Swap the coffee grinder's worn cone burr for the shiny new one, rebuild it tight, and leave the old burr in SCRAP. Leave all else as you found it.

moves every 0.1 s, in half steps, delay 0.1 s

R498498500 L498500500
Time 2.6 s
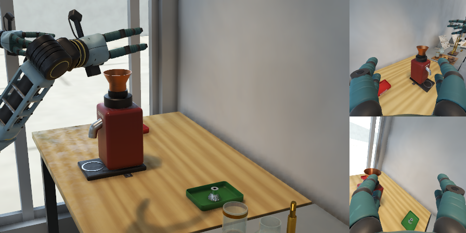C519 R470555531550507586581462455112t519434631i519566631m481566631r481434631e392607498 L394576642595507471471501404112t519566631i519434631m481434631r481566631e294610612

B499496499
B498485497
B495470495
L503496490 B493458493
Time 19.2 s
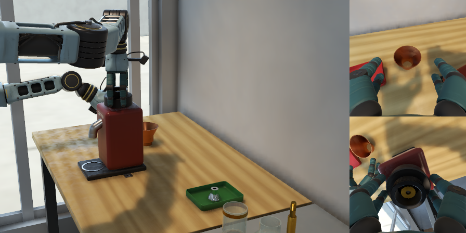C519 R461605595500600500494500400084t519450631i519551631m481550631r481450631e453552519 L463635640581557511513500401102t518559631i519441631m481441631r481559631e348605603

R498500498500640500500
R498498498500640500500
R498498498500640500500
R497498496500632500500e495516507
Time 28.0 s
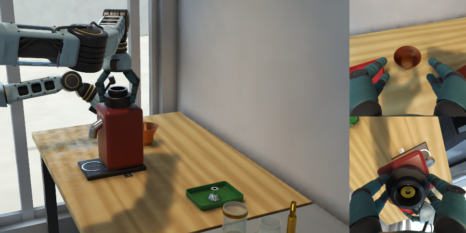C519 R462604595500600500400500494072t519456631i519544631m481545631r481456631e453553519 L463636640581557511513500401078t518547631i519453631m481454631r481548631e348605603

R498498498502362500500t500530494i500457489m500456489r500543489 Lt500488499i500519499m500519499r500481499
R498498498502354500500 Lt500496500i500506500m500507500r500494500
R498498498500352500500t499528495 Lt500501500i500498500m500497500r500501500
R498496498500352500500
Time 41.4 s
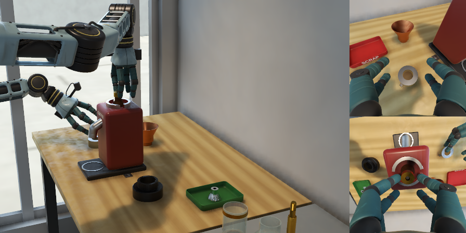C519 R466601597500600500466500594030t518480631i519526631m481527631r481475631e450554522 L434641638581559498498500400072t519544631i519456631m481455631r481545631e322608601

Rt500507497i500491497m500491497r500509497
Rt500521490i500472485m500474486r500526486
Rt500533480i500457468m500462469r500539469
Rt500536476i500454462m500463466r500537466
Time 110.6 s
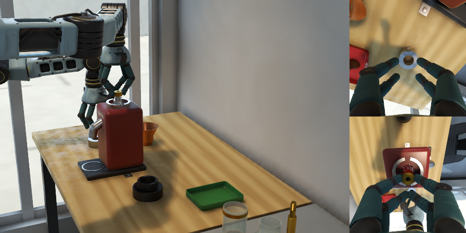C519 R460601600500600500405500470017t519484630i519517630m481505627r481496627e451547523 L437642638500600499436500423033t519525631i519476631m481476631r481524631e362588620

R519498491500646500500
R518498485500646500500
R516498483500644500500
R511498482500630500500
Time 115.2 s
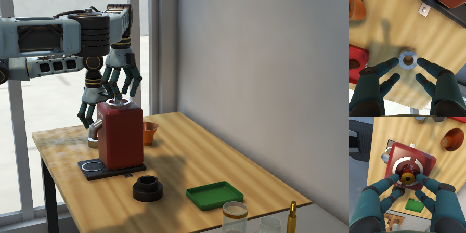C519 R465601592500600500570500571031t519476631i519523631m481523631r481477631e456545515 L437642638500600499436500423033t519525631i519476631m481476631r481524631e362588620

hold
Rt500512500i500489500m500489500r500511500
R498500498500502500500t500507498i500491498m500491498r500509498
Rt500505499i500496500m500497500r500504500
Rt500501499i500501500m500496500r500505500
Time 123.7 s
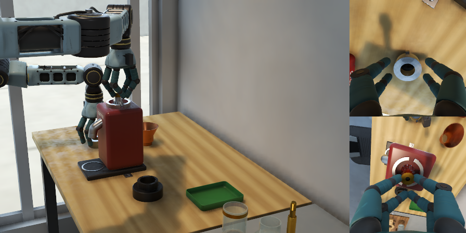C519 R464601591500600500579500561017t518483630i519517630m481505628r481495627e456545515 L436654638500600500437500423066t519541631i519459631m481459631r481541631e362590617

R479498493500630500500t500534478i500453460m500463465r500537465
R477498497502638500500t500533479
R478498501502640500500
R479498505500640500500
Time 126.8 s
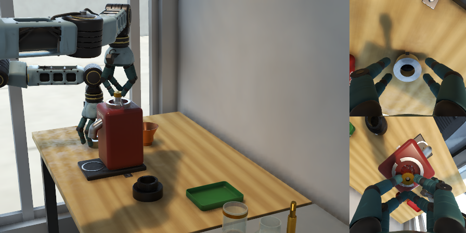C519 R463601600499600500402499521016t518484629i519517630m481505627r481496627e450547524 L436654637500600500437500423066t519541631i519459631m481459631r481541631e362590617

R505498495500546498500
R507498495500558500500
R507498493500556500500
R503498495500540500500
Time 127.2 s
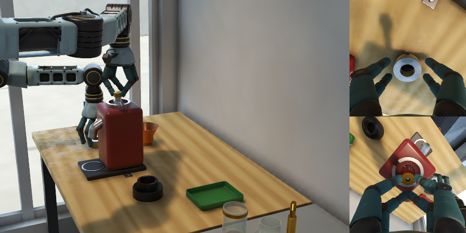C519 R463601599500600500408500538016t518484629i519517630m481505627r481496627e450547523 L436654637500600500437500423066t519541631i519459631m481459631r481541631e362590617

R501498496
Ri499452459
Ri499454459
Ri499454460
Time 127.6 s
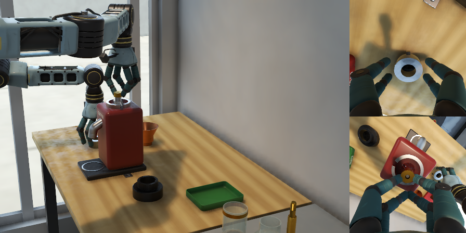C519 R465601600500600500416500554014t519485629i519515630m481505627r481496627e450547524 L437655638500600500437500423066t519541631i519459631m481459631r481541631e362590617

Ri499454459
Rt500518492i499472484m500478485r500522485 Lt500489500i500512500m500512500r500488500
Rt500501500i500501500m500499500r500499500
R495488491t500498500i500502500m500502500r500498500e496502503 L497496496500498500500t500489500i500512500m500512500r500488500
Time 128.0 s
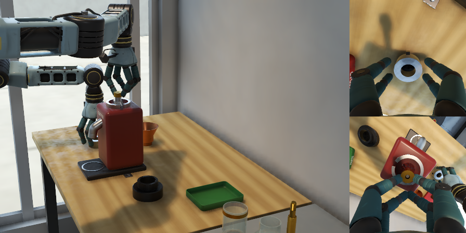C519 R465601600500600500416500554015t518484629i519516630m481505627r481495627e450547523 L436655638500600500437500423057t519536632i519463631m481463631r481537631e362590617

R495472491t500496500i500503500m500504500r500496500e497498505 Lt500488500i500512500m500512500r500488500
R495462493500498500500t500489500i500509500m500515501r500486501 Lt500496499i500505499m500505499r500495499
R497462494500496500500t500474500i500523500m500529503r500472503 Lt500490497i500516496m500516496r500484496
R500472490500484500500t500466501i500533500m500540503r500460504 Lt500483494i500528490m500529490r500472490
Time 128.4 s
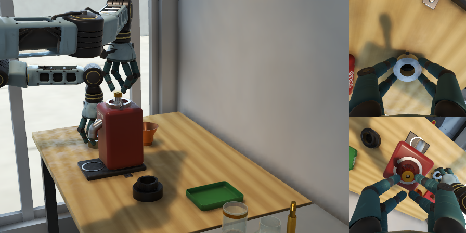C519 R464597599500600500416500554030t518476630i519522631m481513628r481487628e451547523 L436654637500600500437500422040t519528632i519471631m481471631r481528632e362590617

R501480482500464500500t500476500i500526500m500533502r500467502 Lt500484495i500525491m500526491r500475491
R501486467500438500500t500488500m500522500r500478500 L500492498i500524492
R503490455500412500500 L500484498500502500500m500524492
R504492445500392500500r500495500 L498470498t499486496
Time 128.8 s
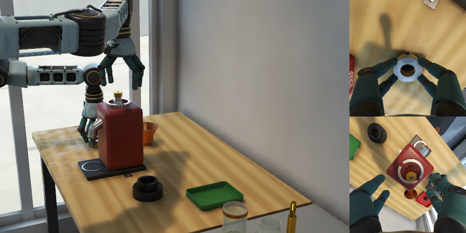C519 R464594596500600500405500533086t518448631i519550631m481549631r481452631e452545521 L436654637500600500437500422037t519526630i519473631m481473631r481527631e363590617

R507496438500378500500 L498456498
R508500432498374500500 L500436498
R510504430498372500500m500501500 L504416499500502500500t500484495i500527490m500527490r500472490
R513508427498374500500 L510394502500508500500t500481494i500530488m500531488r500469488
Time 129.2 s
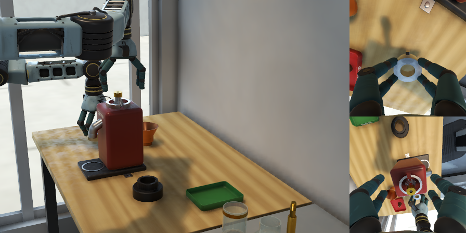C519 R466593586500600500406500465088t518448631i519551631m481551631r481448631e458545511 L436646637500600500437500422037t519526630i519473631m481473631r481527631e362589619

R515514427500374500500 L519374507500512500500t500479492i500533485m500534485r500466485e526456526
R517520427500376500500 L530362510500518500500
R518524429498376500500 L540356512500522500500t499480493i500533486
R520528430498376500500 L550356509500524500500
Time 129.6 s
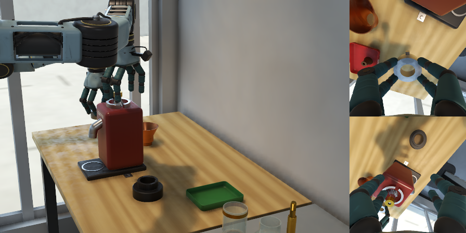C519 R469596574500600501454501411088t518448631i519552631m481552631r481448631e462547499 L440626639500600500431500427036t520525630i519474631m481473631r481526631e365584622

R522534432498376500500 L557358505500526500500
R523542436500376500500 L566366494500528500500
R523546440500378500500 L570374481500532500500
R524550446500378500500 L569390461502534500500
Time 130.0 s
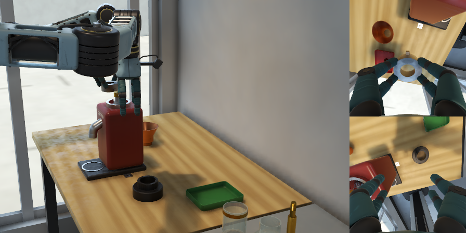C519 R473602563500600500524500403088t518448631i519552631m481552631r481448631e463549488 L451603640500600499421500439036t519525630i519474631m481473631r481526631e376569623

R525556452498378500500 L562408442502534500500
R526560458500376500500 L551430420502528500500
R525564462500376500500 L537450397500520500500
R523566468500378500500 L522472375500512498500
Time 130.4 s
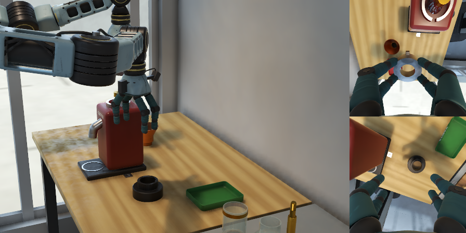C519 R477611556500600500576500435088t518448631i519552631m481552631r481448631e463551481 L461590632500600500412500453036t519525630i519474631m481473631r481526631e388553615

R522570472500378498500 L505490360
R521572479500378498500 L493506359
R520574483500378500500 L485516371e498544476
R516578487500384500500 L480520396e498530488
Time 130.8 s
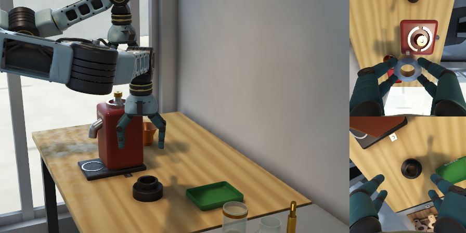C519 R482624551500600500600500509088t518448631i519552631m481552631r481448631e463555478 L464587607500600500409501458036t519525630i519474631m481473631r481526631e391556608

R515582492500398500500 L481520426e496518499
R511580494500422498500 L485526456e495510505
R506572497502452498500 L489534479e496506511
R502552500502476498500 L493542493e494508511
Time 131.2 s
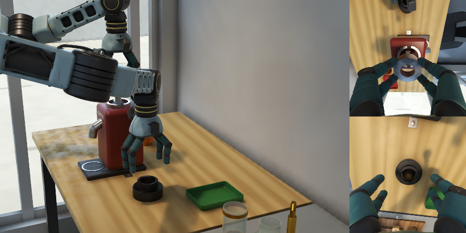C519 R485638549500600499580501560088t518448631i519552631m481552631r481448631e462559480 L462591595501600500409501458036t519525630i519474631m481473631r481526631e390561607

R500530500 L494544499e495510509
R498510500 L496536501
L496520501
R496498499500500500500
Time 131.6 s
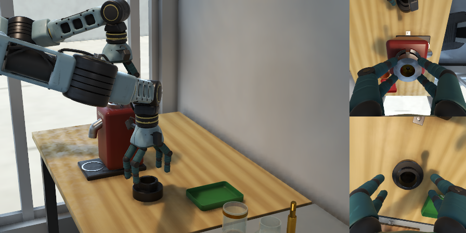C519 R486643550500600500576500565088t518448631i519552631m481552631r481448631e461562481 L462598595500600500409500458036t519525630i519474631m481473631r481526631e388563608

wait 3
Lt499481494i501533486m501534485r501466485
L496498501i501533486m501534485r501466485
R496498503 L494498501i501533486m501534485r501466485
Li501533486m501534485r501466485
R496496503 Li501533486m501534485r501466485
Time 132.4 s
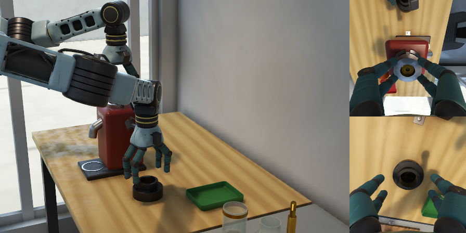C519 R485643549500600500576500565088t518448631i519552631m481552631r481448631e461562481 L462599595500600500409500458036t519525630i519474631m481473631r481526631e388563609

Li501533486m501534485r501466485
Li501533486m501534485r501466485
R496498501 Li501533486m501534485r501466485
Li501533486m501534485r501466485
R496508501 L496502503502500500500i501533486m501534485r501466485
R496526503 L496508503504498501500i501533486m501534485r501466485
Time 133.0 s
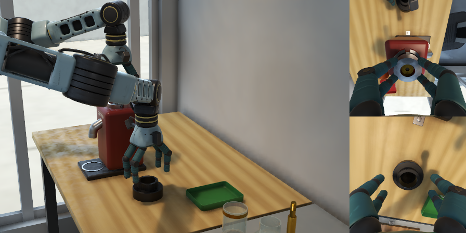C519 R485643550500600500576500565088t518448631i519552631m481552631r481448631e461562481 L461599595500600500409500458036t519525630i519474631m481473631r481526631e388563609

R496542503 L494516503i501533485m501534484r501466485
R496554503 L496522501i502533485m502534484r502466485
R498554502 L496522501502500500500i502533486m502534485r502466485
R496548501 L496520501i502533486m502534485r502466485
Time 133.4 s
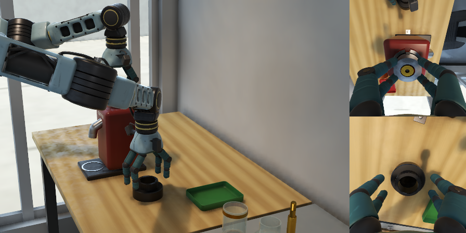C519 R485649550500600500576500565088t518448631i519552631m481552631r481448631e460565483 L461602595500600501410500457036t519526630i519474630m481473631r481526631e388564608

R498534500 L496514501i502533486m502534485r502466485
Li502533486m502534485r502466485
Li502533486m502534485r502466485
Li502533486m502534485r502466485
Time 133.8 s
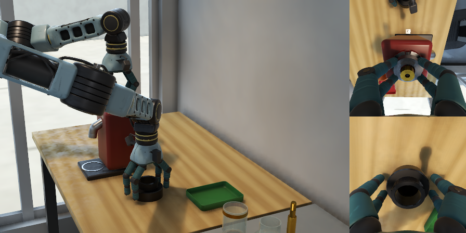C519 R485656550500600500576500565088t518448631i519552631m481552631r481448631e459568486 L461605595500600502410501457036t519526630i519474630m481473631r481527631e388566608

Li502533485m502534484r502466484
Li502533485m502534484r502466484
Rt500506500i500493500m500494500r500505500 Lt499485496i501526491m501526490r501473490
Rt500513500i500487500m500488500r500511500 Lt500495499i501509498m501509498r501491498
R498498500500498500500m500488500r500511500 L496496499t500501500i500499500m500499500r500501500
Rt500511500i500489500m500489500r500511500 L496482499t500503500i500497500m500497500r500503500
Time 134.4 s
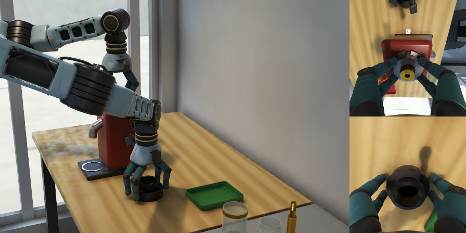C519 R485656550500600500576500565078t518453631i519547631m481548631r481452631e459568486 L461605595500600502410501457037t519526630i519473631m481473631r481527631e388566608

Rt500505500i500493500m500492500r500506500 L496464499t500505500i500495500m500495500r500505500
Rt500516499i500476498m500475498r500523498 L496450501t499518500i500483500m500483500r500517500
Rt500526496i500460491m500459491r500539492 L496450503500498498500t499529500i500472500m500472500r500529499
R498488500t500530494i500456488m500455488r500544489 L494460511497494494500t499526500i500473500m500474500r500527500
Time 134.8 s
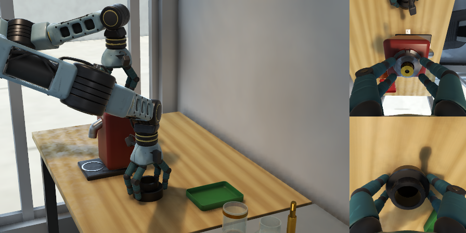C519 R485656550500600500575500566069t519457631i519543631m481544631r481456631e459568486 L461600595500600502410501457049t519533631i519467631m481467631r481533631e388564608

R498478500500502500500 L489474524495488491500t500516500i500482500r500518500
R498462500 L485486545489478481500
R496448501t499528495 L477492564484466474500r500502500
R494428501 L472500583481456467500
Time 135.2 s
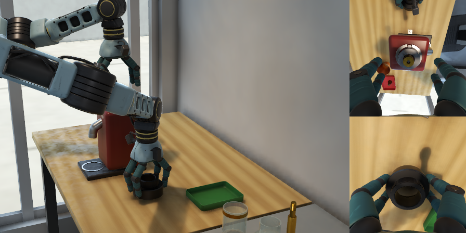C519 R485654550500600500576500565066t519459631i519541631m481543631r481457631e460567485 L461595597503600500412503453100t519558631i519443631m481443631r481558631e386564612

R490406503500498500500 L466506596478452463500
R485382508500494500500 L465518602478450461500
R482364515498490500500 L465528602478450461500
R476354526498484500500 L466542598478448461500
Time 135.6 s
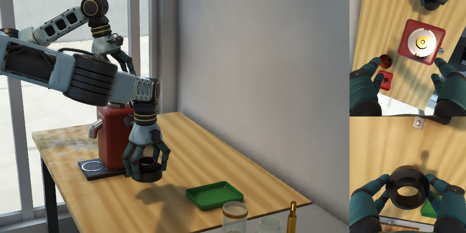C519 R484639551500600501575499566067t519459631i519541631m481543631r481457631e462561481 L456596613527596492430513430102t519559631i519441631m481441631r481559631e372575623

R471354535498480500500e510442515 L472554593478448459500
R465358548500478500500e509444533 L476568583478448459500
R461364561500478500500e507444547 L482578571478448459500
R455374576500478500500 L492590556478448459500e413564473
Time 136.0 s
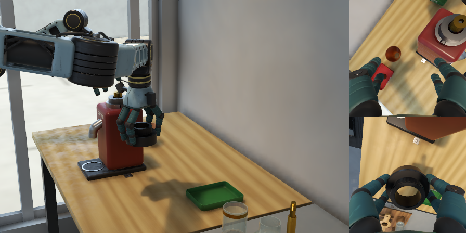C519 R480615556501600500568499573067t519459631i519541631m481543631r481457631e463551481 L452604628551586491458516411102t519559631i519441631m481441631r481559631e354587627

R451384588498478502500 L503598544478448459500
R449400601498476502500 L517602530478450459500
R446418611498476500500 L529606520480452461500
R447444615500474500500 L546604509483458466500
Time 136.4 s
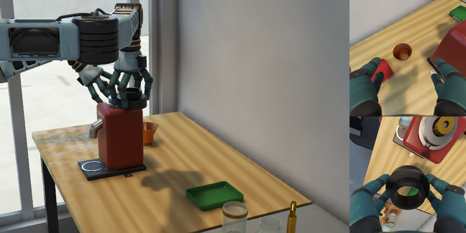C519 R473598568500600500560500580067t519459631i519541631m481543631r481457631e463543494 L452617637569573498486511402102t519559631i519441631m481441631r481559631e341597621

R448470613502474500500 L557598503486466474500
R458500597502476500500 L559578499491478483500
R467524576502482500500 L552556498
R479542546502488500500 L536530495
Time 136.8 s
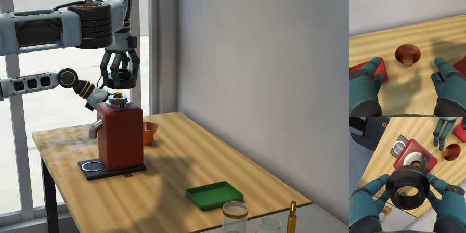C519 R464589589500600499545501589067t519459631i519541631m481543631r481457631e457539513 L461635640581558509512500401102t519559631i519441631m481441631r481559631e344603610

R489554522
R495554507 L507502495
R498548500
R500532498
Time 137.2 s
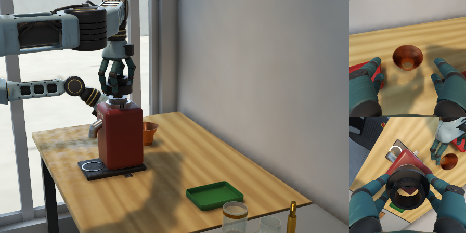C519 R461597595500600500541500591066t519459631i519541631m481543631r481457631e454543519 L466639640581557511513500401102t519559631i519441631m481441631r481559631e348602609

hold
hold
hold
hold
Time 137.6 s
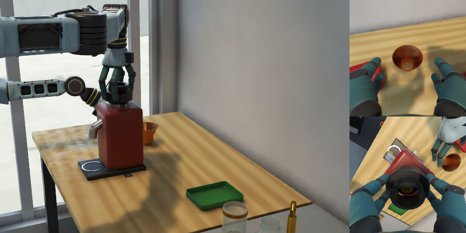C519 R461601596500600500541500591066t519459631i519541631m481543631r481457631e454545519 L466639640581557511513500401102t519559631i519441631m481441631r481559631e349602609

hold
hold
R499498494 L501498496
hold
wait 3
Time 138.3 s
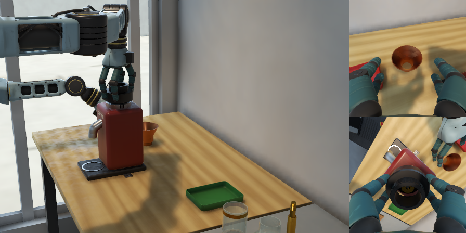C519 R461601595500600500541500591066t519459631i519541631m481543631r481457631e454545518 L466639640581557511513500401102t519559631i519441631m481441631r481559631e349602609

R498506498
R498514498
R498518498
R498516498500502500500
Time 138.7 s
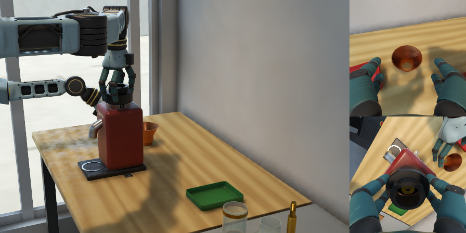C519 R461603595500600500541500591066t519459631i519541631m481543631r481457631e454545518 L466639640581557511513500401102t519559631i519441631m481441631r481559631e349602609

R498510498500518498500i501457487m501456488r501543489
R500504498500540498500i501457487m501456488r501542489
R502500498500570500500i501457487m501456488r501543489
R502500498500596500500i501457487m501456488r501543489
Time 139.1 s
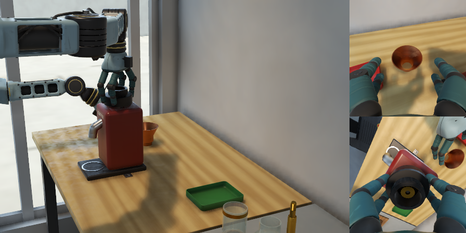C519 R461604595500600500552500585067t519459631i519541631m481543631r481457631e454546519 L466639640581557511513500401102t519559631i519441631m481441631r481559631e349602609

R501500496500620500500i501457487m501456488r501543489
R501500496500634500500i501457487m501456488r501543489
R501500496500642500500i501457487m501456488r502542489
R499500496500646500500i502457487m502456488r502542489
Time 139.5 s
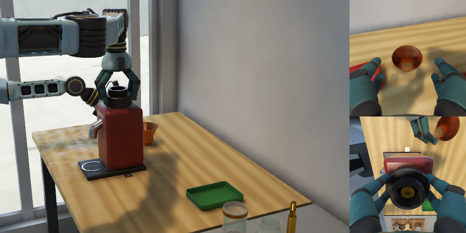C519 R461604595500600500590500543067t519459631i519541631m481543631r481457631e453547519 L466639640581557511513500401102t519559631i519441631m481441631r481559631e349602609

R499500496502648500500i502457487m502456488r502543489
R499500496502648500500i502457487m502456488r502542489
R499500494502648500500i502457487m502456488r502542489
R497500494500648500500i502457487m502456488r502542489
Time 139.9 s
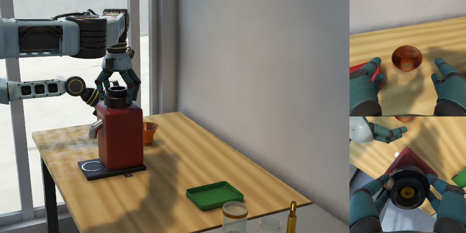C519 R462604595500600500587500451067t519459631i519542631m481543631r481457631e453547519 L466639640581557511513500401102t519559631i519441631m481441631r481559631e349602609

R497500494500648500500i502457487m502456488r502542489
R497500496500648500500i502457487m502456488r502542489
R497500496500646500500i502457487m502456488r502542489
R495500497500646500500i502457487m502456488r502542489
